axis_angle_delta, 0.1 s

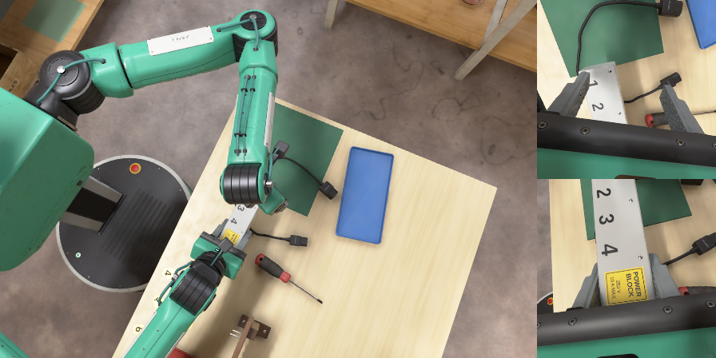R 511 163 113, -3 73 -68, 100 4 0, 50. L 539 275 180, 11 22 -97, 95 -31 3, 85. Camera 637 116 1120, -12 19 -98, 87 50 -1

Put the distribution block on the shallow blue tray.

right position: 0.0 0.0 0.1; rotation: 1.00 -0.03 0.00 0.4; gripper: 4.0
left position: -1.4 -1.5 0.0; rotation: -0.12 0.09 0.99 8.6
